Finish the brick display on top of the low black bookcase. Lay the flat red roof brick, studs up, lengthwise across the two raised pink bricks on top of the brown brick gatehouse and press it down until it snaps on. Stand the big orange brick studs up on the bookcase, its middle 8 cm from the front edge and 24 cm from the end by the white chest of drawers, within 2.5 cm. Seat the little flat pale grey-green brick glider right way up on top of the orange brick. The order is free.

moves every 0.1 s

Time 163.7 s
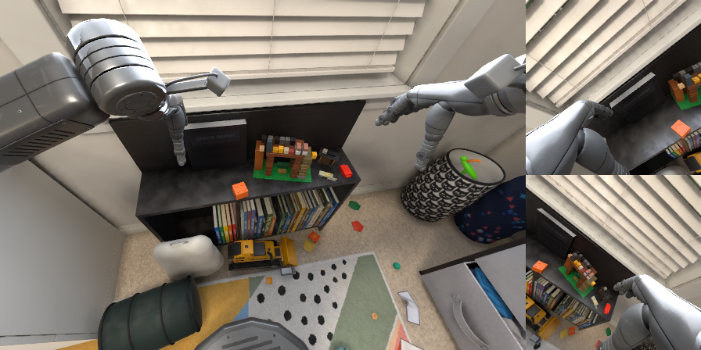C552 R573563322500600500478500597096t515488623i521606624m504606625r487607622l472604602e638530247 L467580332500600500522500403096t515512623i521394624m504394625r487393622l472396602e405556272

R500501498 L499501499
hold
Ri501500500r500489501l500498501
R499500499i502500500m501500500r500458494l502476507
Ri502500500m502500500r502437467l506446496
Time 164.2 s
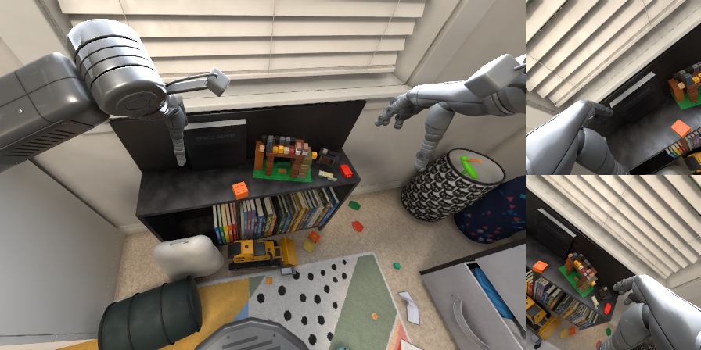C552 R573563322500600500478500597096t515488623i523605624m505606625r487575620l473588608e638530247 L467580332500600500522500403096t515512623i521394624m504394625r487393622l472396602e405556272

Rm502500500r503451448l507440468
Rl505463455
Rl501490466
Rl500500486
Rr500501495l500501494 Lm500501500r500501500
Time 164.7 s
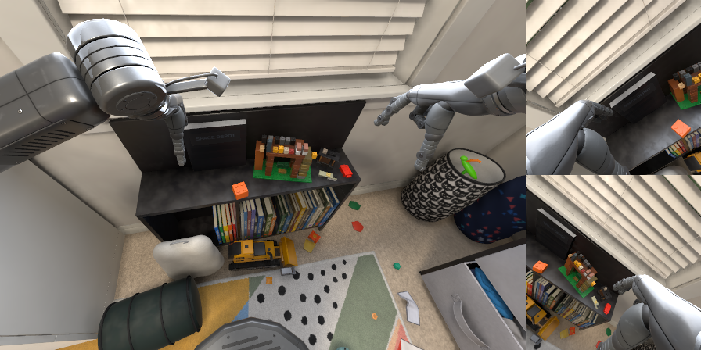C552 R573563322500600500478500597096t515488623i523606624m506606625r490540570l478538563e638530247 L467580332500600500522500403096t515512623i521394624m504394625r487393622l472396602e405556272

L503506500t500494501i500506501m500506500r500506500l500504502
L509516502500498500500t500489501i500511501m500512500r500512500l500509504
Rr500500499 L514526505500497500500t500488501i500512501m500512500r500512500
L518533508500497500500t500487500i500512500m500512500r500512500l500504502
L521538509501496500500t500494500i500502500m500502500r500506500l501505503
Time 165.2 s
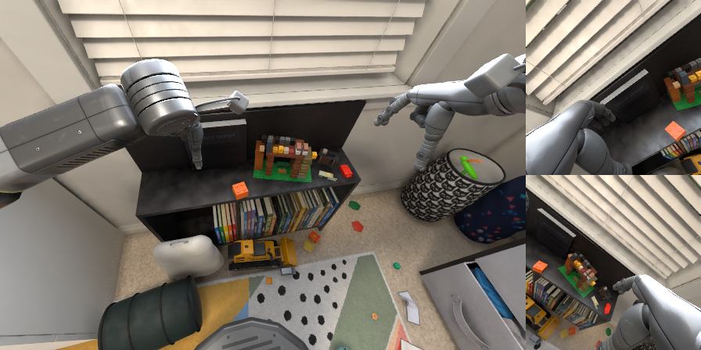C552 R573563322500600500478500597096t515488623i523606624m506606625r490541566l479539560e638530247 L474592335500600499526499404071t515496624i521411626m504410625r488410622l472404606e410561275

L523542509501496500500t500490500i500504500m500503500r500506500l501507503
L524544509500496500500t500497500i500502500m500503500r500502500l500508502e525516510
L525544510500495500500t500497500i500504500m500505500r500504500l500505501e527515509
L525544510501495500500i500504500m500505500e529517508
L525544510501496499500t500489500i500505500m500502500e530518507
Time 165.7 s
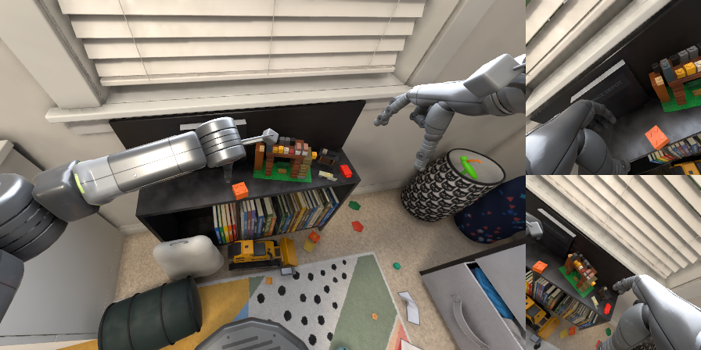C552 R573563322500600500478500597096t515488623i523606624m506606625r490541566l479539560e638530247 L487615341500600500534500406061t515491624i521415626m504414625r488415622l472413609e424572279

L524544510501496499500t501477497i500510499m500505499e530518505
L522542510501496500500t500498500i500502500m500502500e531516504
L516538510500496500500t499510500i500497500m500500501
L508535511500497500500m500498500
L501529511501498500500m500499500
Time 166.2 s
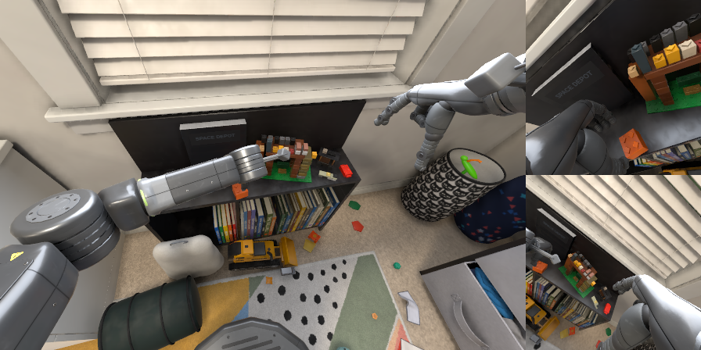C553 R573563322500600500478500597096t515488623i523606624m506606625r490541566l479539560e638529247 L496636347500600499540500409058t515489624i521416625m504416625r488415622l472413609e439581280

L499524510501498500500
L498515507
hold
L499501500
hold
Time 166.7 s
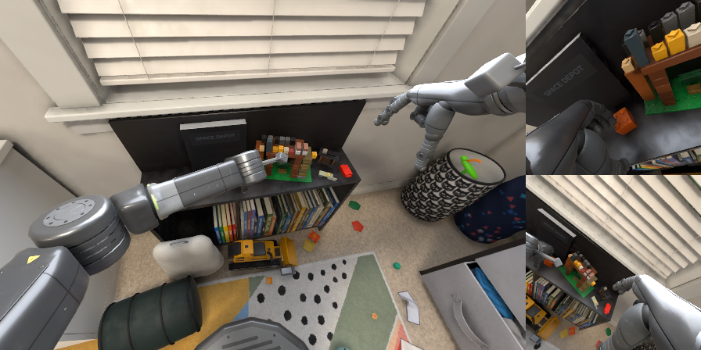C552 R573563322500600500478500597096t515488623i523606624m506606625r490541566l479539560e638529247 L495641350500600500542500409060t514490624i521416625m504415625r488415622l472413609e442584280

hold
hold
L499497505
L499494511500501500500
L499495519
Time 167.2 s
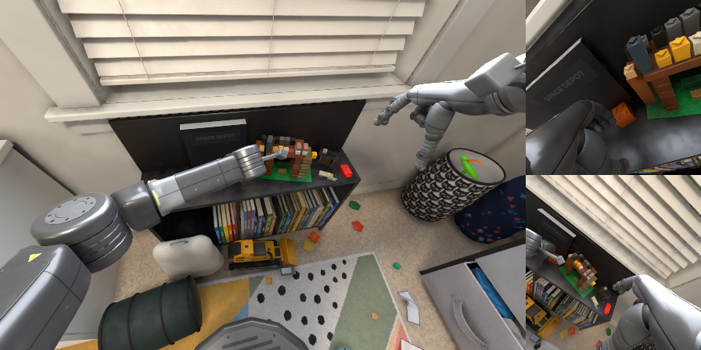C552 R573563322500600500478500597096t515488623i523606624m506606625r490541566l479539560e638529247 L495640354500600500541500409060t514490624i521416625m504415625r488415622l472413609e443583280

L499498524500501499500
L498500523e516489505
L498500519501501500500
L499500510
hold
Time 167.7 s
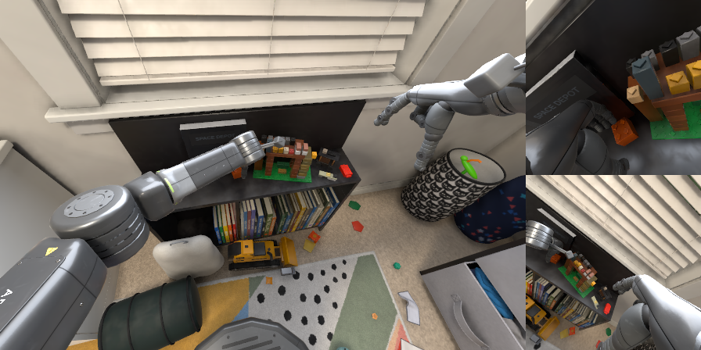C552 R573563322500600500478500597096t515488623i523606624m506606625r490541566l479539560e638529247 L494640363500600500540500408060t514490624i521416625m504415625r488415622l472413609e450580282

hold
L499500499
hold
hold
L499501499
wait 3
L500501498502507503500
L500501497504514505500
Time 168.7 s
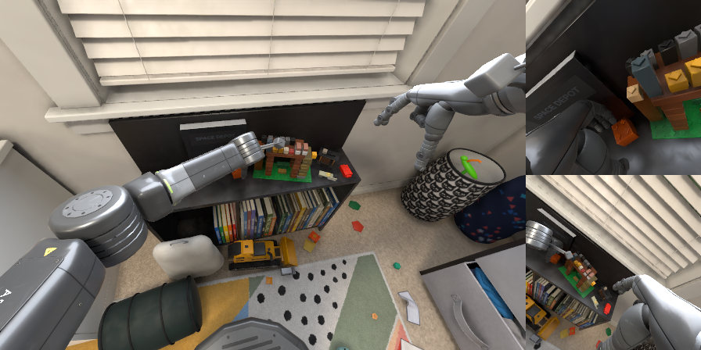C552 R573563322500600500478500597096t515488623i523606624m506606625r490541566l479539560e638529247 L494640363498600501536502407060t514490624i521416625m504415625r488415622l472413609e449580282

L500502497505516506500
L500502497506516506500
L501502497506516506500
L500501497505516507500
L500502497505516507500e487493501
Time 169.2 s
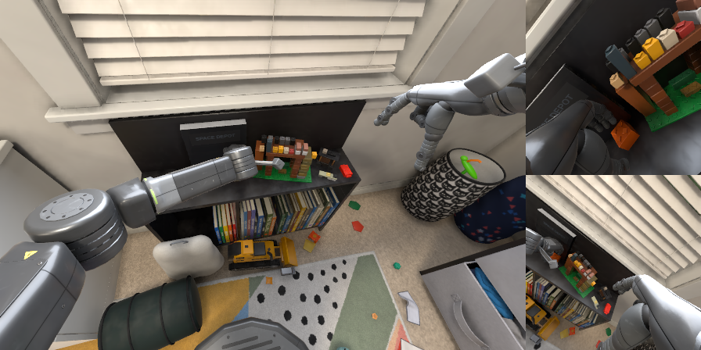C552 R573563322500600500478500597096t515488623i523606624m506606625r490541566l479539560e638530247 L494640362488598513506514401060t514490624i521416625m504415625r488415622l472413609e441582281

L500502497505516506500
L500502497505515506500
L499501497505515506500
L500501497506516506500
L499502497506516506500
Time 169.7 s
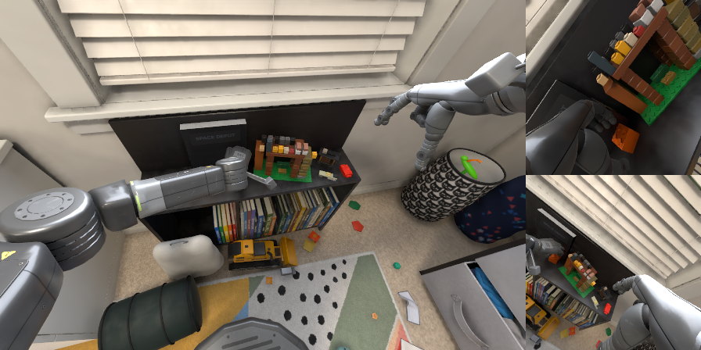C553 R573563322500600500478500597096t515488623i523606624m506606625r490541566l479539560e638530247 L494641361482595527475522406060t514490624i521416625m504415625r488415622l472413609e434580280

L500503497505516506500
L499502497505516506500
L500502497505516506500e490490500
L499502497505515507500
L499502497505515506500
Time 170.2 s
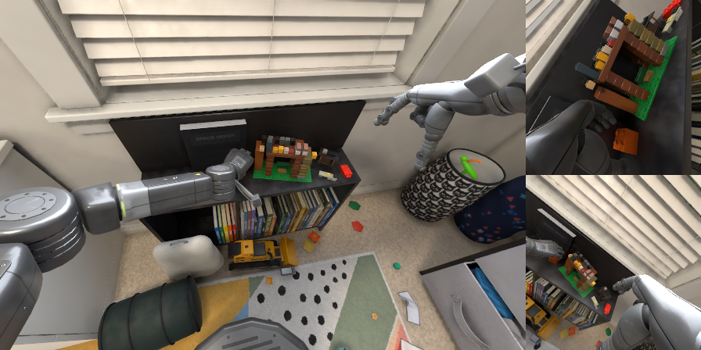C552 R573563322500600500478500597096t515488623i523606624m506606625r490541566l479539560e638530247 L494642361481589542445526420060t514490624i521416625m504415625r488415622l472413609e429578279

L499503497505516506500
L498502497506516506500
L499502497506516506500
L499503497505516506500
L499502497505515506500
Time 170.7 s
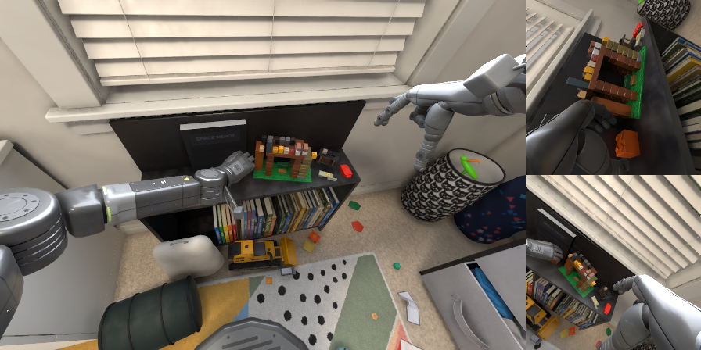C552 R573563322500600500478500597096t515488623i523606624m506606625r490541566l479539560e638530247 L494642360486582555421525443060t514490624i521416625m504415625r488415622l472413609e424577278

L498502497505515506500
L498502497505515506500
L499501498503510504500
hold
hold
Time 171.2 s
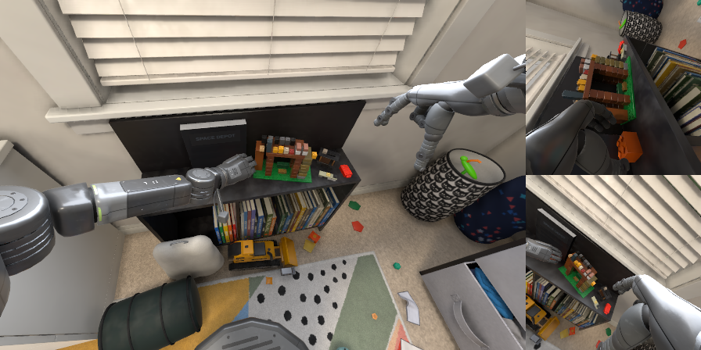C552 R573563322500600500478500597096t515488623i523606624m506606625r490541566l479539560e638530247 L494643359491577563410521462060t514490624i521416625m504415625r488415622l472413609e421575277

L498508506500502500500
L497515512500504500500
L497518513500504499500
L498516512
L499514510
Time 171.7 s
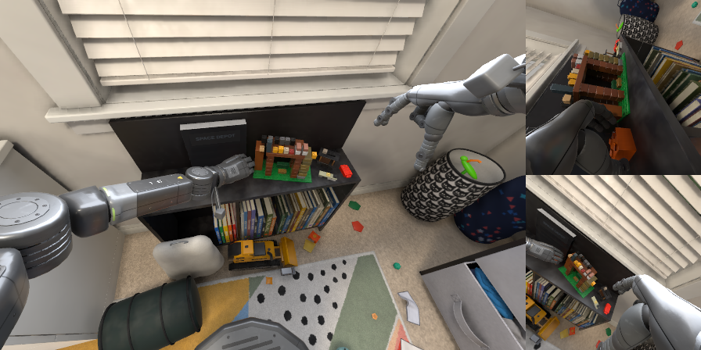C552 R573563322500600500478500597096t515488623i523606624m506606625r490541566l479539560e638530247 L493649365494577563408521466060t514490624i521416625m504415625r488415622l472413609e426580277

L499510508
L499506504
hold
hold
Lt501496500i500503500m500503500r500503500l500503500
